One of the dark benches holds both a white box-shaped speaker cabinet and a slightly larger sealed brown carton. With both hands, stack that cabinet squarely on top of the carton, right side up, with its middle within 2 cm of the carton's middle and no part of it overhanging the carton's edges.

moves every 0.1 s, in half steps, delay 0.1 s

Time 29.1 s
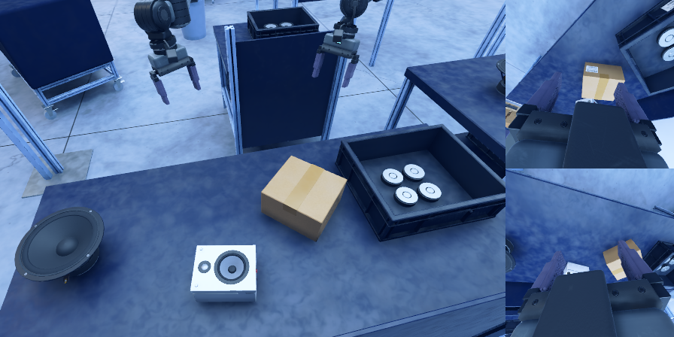C547 R445616435514599492580493559094e442569527 L559620455482596478578500437094e615543531

hold
B502500494
B506500479
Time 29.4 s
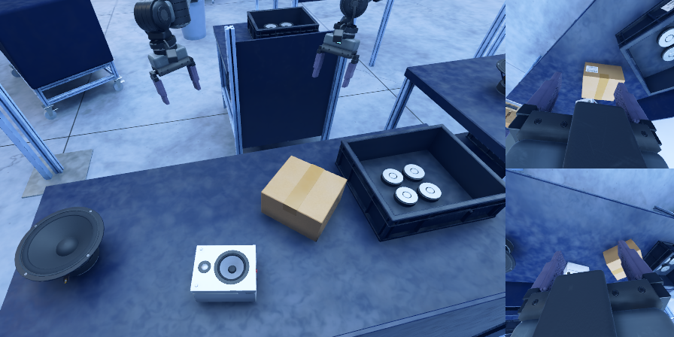C547 R445616435514599492581493559094e442569527 L559620455482596478578500437094e615543531

B511501462
B515501449
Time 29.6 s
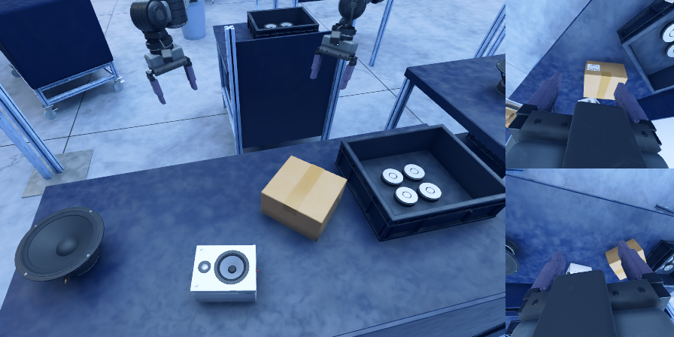C547 R441616436514599491583493556094e442569527 L556620451482596479575500434094e615543527

B516501444
B514501448
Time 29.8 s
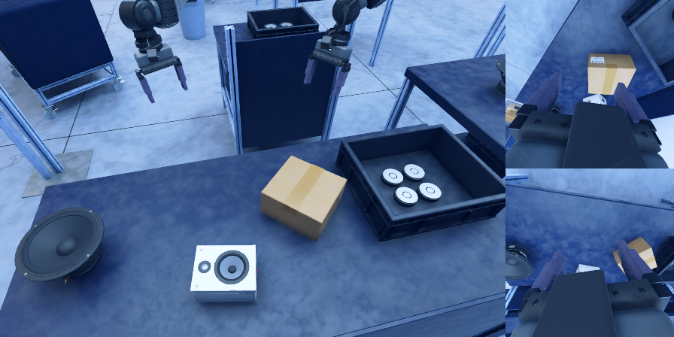C547 R433616437513599490587493548094e441569528 L549620443480596481569500428094e613543514

B511501461
B506501479
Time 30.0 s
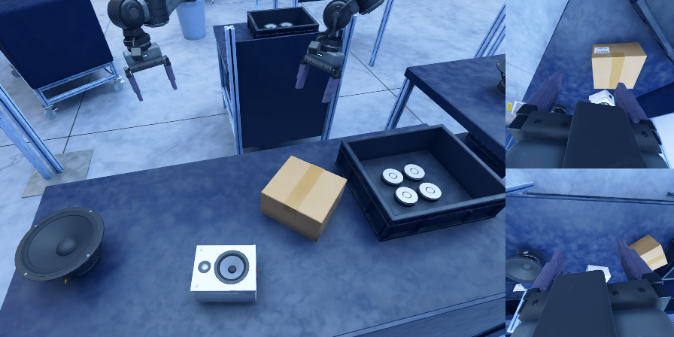C547 R425616439512599489591494542094e441569530 L541620436478596482564500423094e611543501

hold
hold
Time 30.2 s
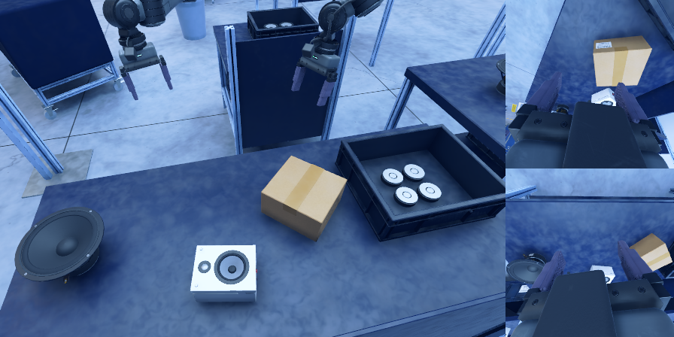C547 R423616439512599489592493539094e441569530 L539620434478596483562500421094e610543495

hold
hold
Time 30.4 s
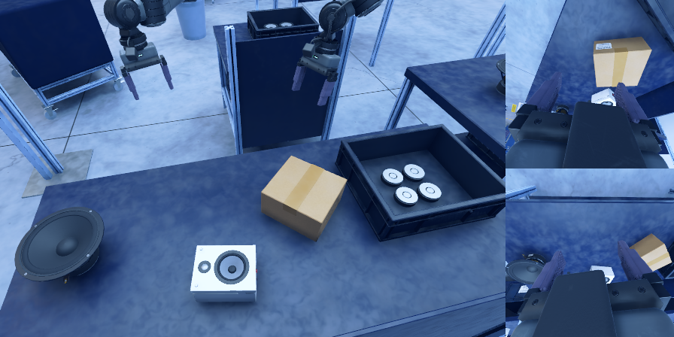C547 R423616440512599489592493540094e441569530 L539620434478596483562500421094e610543495

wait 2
R500504500 L500506500
R500518500e500518500 L500518500e500518500
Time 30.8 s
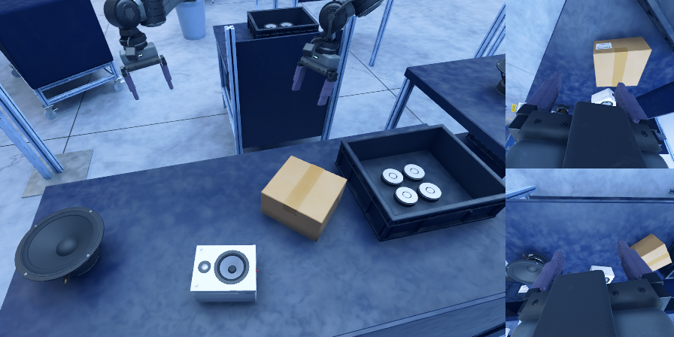C547 R423616440512599489592493540094e440569530 L539620434478596483562500421094e610543496

R500534500e500536500 L500534500e500536500
R500546500e502544501 L500546500e500544500
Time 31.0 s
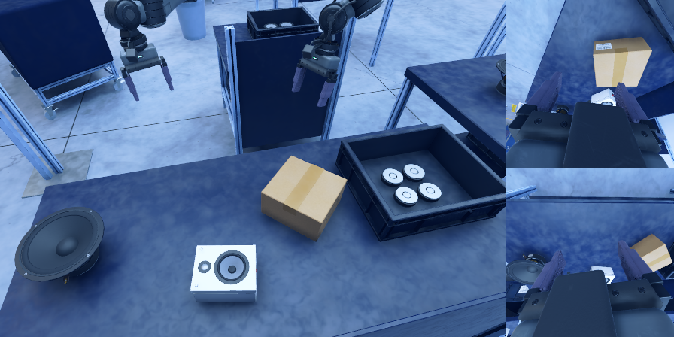C547 R423618439512599489592494540094e441570530 L539622434478596483562500421094e610544496

R500552500e507542499 L500552500e499544502
R500550500e504540500 L500548500e499542502
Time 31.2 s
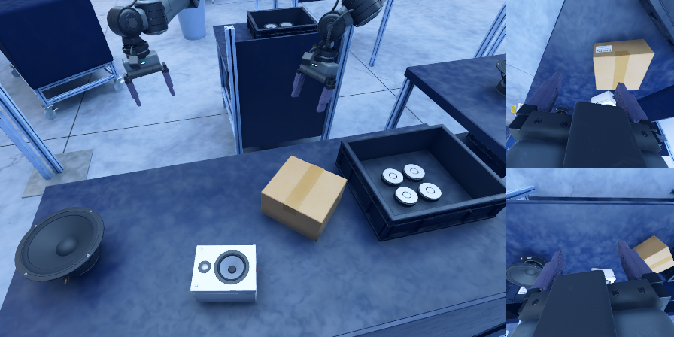C547 R423623439512599489592494540094e441575530 L539627434478596483562500421094e610549496

R500540500e500540500 L500540500e500540500
R500538500e498540499 L500538500e500540500
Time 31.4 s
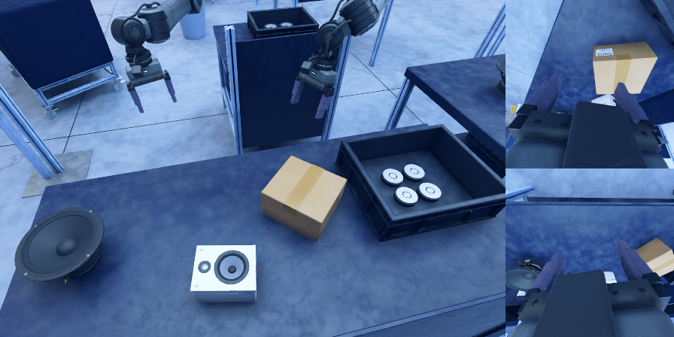C547 R423629440512599489592493540094e442580530 L539633434478596483562500421094e610554496

R500536500e497540501 L500536500e500540500
R500526500e493540501 L500526500e504536497
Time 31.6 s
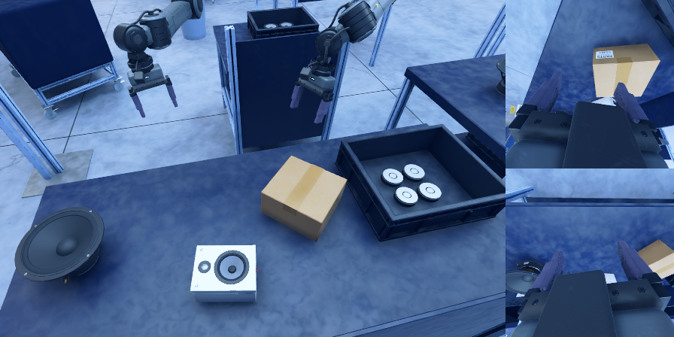C547 R423633439512599489592493540094e442584530 L539637434478596483562500421094e610558496

Re493524501 Le502520496
R500502500
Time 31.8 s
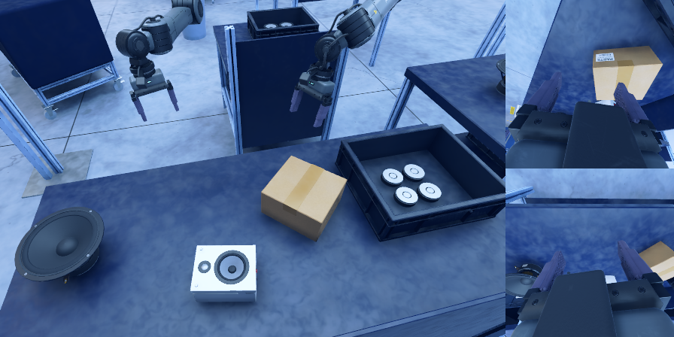C547 R423636440512599489592493540094e441589530 L539640434478596483562500421094e610563496

L500500500
hold
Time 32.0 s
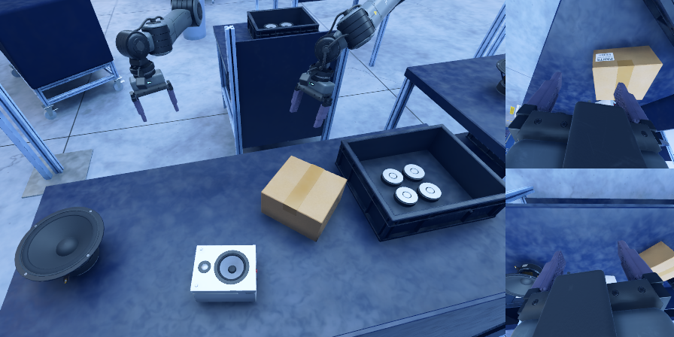C547 R423636439512599489592494540094e440590530 L539640434478596482562500422094e610563495

hold
hold
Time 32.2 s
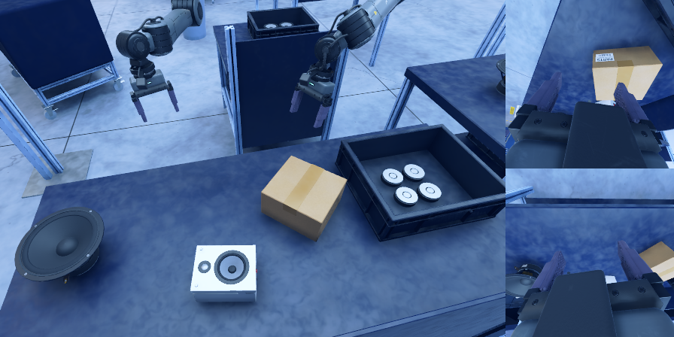C547 R423636440512599489592493540094e441589530 L539640434478596483562500421094e610563496

Re489502495
Re479502489
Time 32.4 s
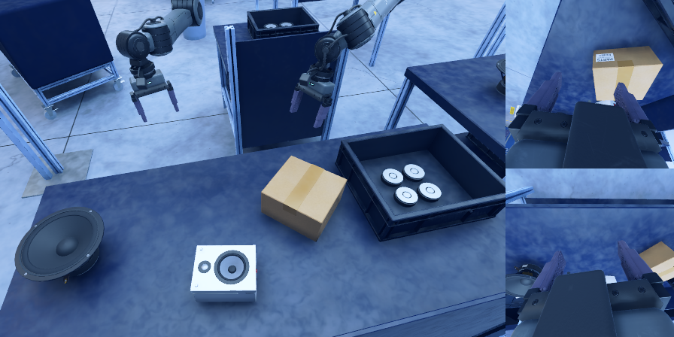C547 R423636440512599489592493540094e441589530 L539640434478596483562500421094e610563496

Re475500488
Re474500485
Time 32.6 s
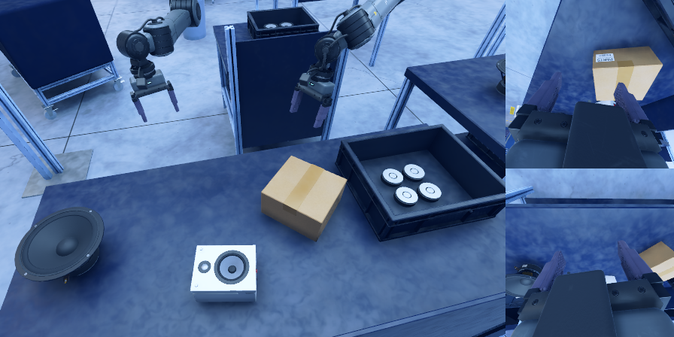C547 R423636440512599489592494540094e438590529 L539640434478596483562500421094e610563496

Re472500484
Re471500481
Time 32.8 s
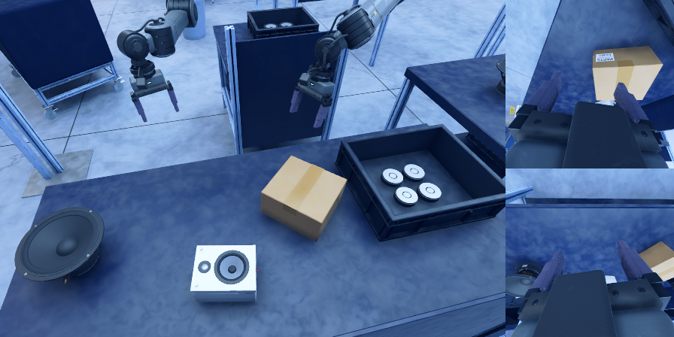C547 R423636440512599489592493540094e436590528 L539640434478596483562500421094e610563496

Re470498480
Re468498480
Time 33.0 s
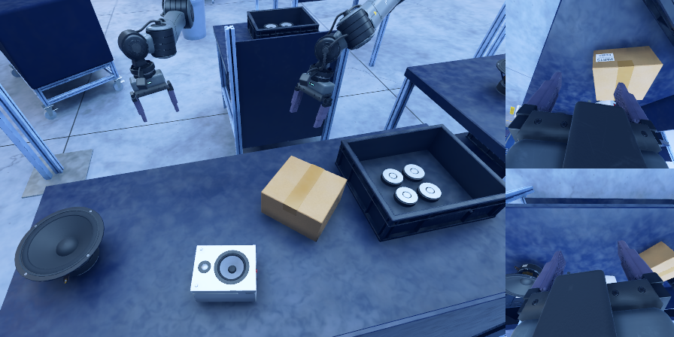C547 R423636440512599489592494540094e433590526 L539640434478596483562500421094e610563496

Re463496480
R501498498500498500500e470496480 L501500498500498500460
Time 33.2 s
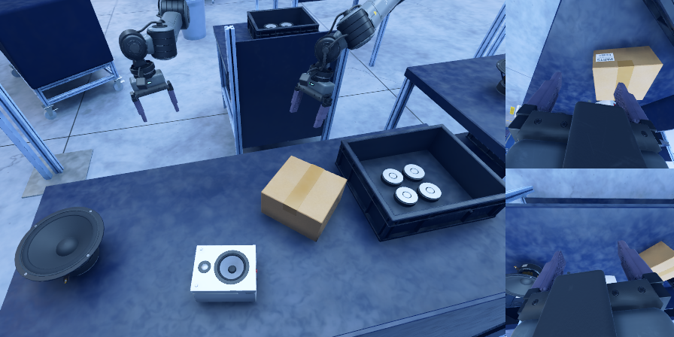C547 R423636440512599489592494540094e429589524 L539640434478596483562500421094e610563496

R499496493498496499500e490498488 L499496493499494502460
R503492486496490500500e512500495 L495490487501486503460
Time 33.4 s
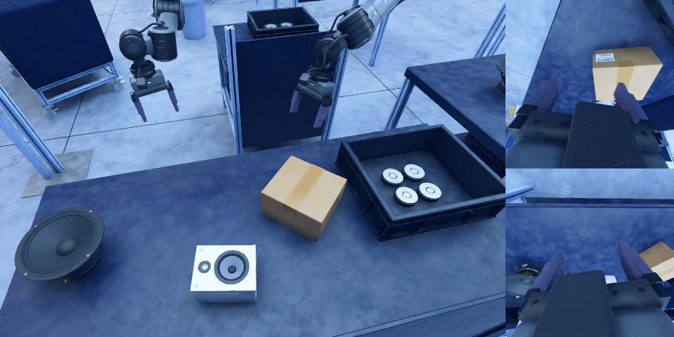C547 R423636439512599488591494540094e426589522 L539640434478596483562500422094e610563496

R504486475493484501500e525502495 L491484478500476504500
R503478463490476502500e534500490 L488476465499464506500
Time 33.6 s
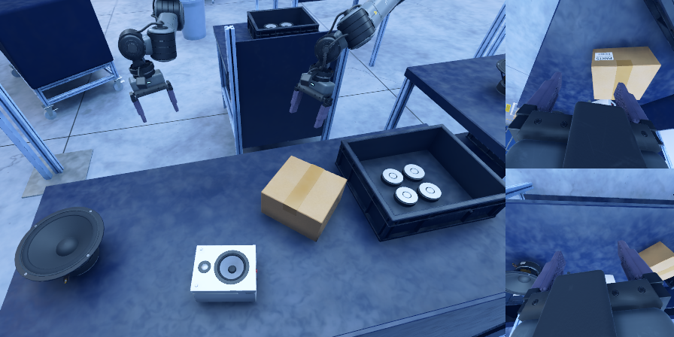C547 R424635438512598487590494543094e427589521 L539639433478596482566501425093e609564495

R505472453485468504500e538498483 L484470456499454511460
R506468447482464505500e538496474 L481464448500448513460
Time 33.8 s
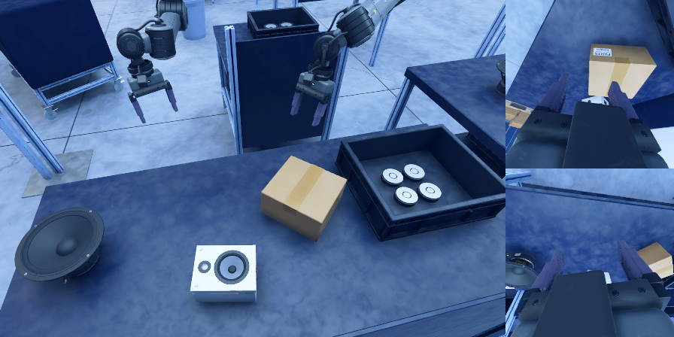C547 R424633434513598485586497551094e430589520 L537637429478595478575502434064e608564494

R508466444481462506500 L482464446500444513460
R506464443481462506500 L481462444499442515460
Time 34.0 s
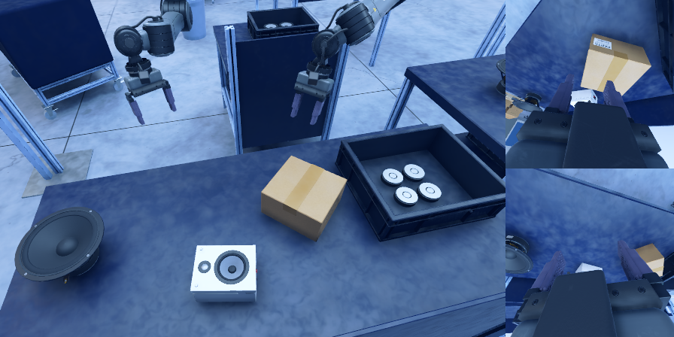C547 R425630428514597480578502563094e434589517 L535633424478594474587507451054e605566493

R506464443480462508500 L480462445500444518460
R506464443480460508500 L480460445499444520460
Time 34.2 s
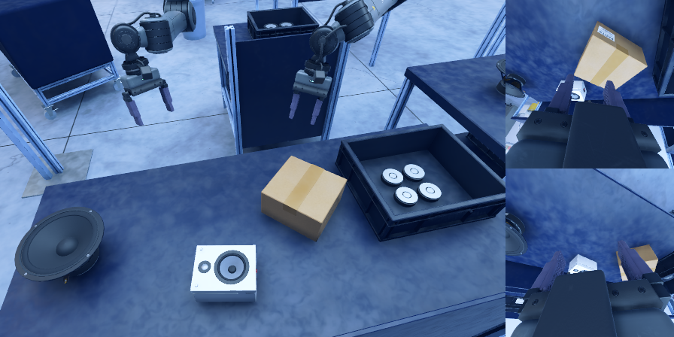C547 R425626422515596475567508573094e438588513 L533629418479593469595512471047e602567491

R506464443482462509500 L482460446499444520467
R506464443481462511500 L482462446501446521500
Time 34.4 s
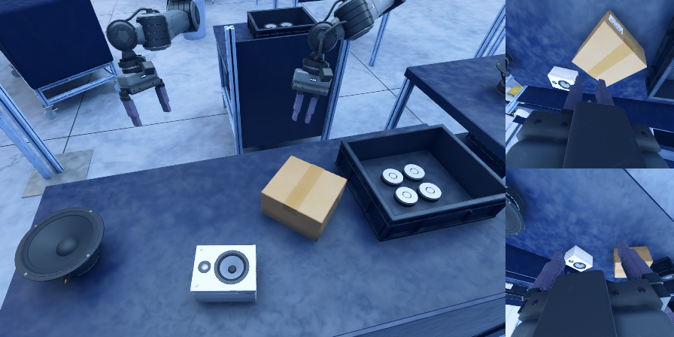C547 R426622415516594471555516582094e442587509 L531624411479591465598519492018e599568489

R506464443480462513500 L480462445500446522500e458514486
R509464442482464513500 L481460444499446524500e455516487
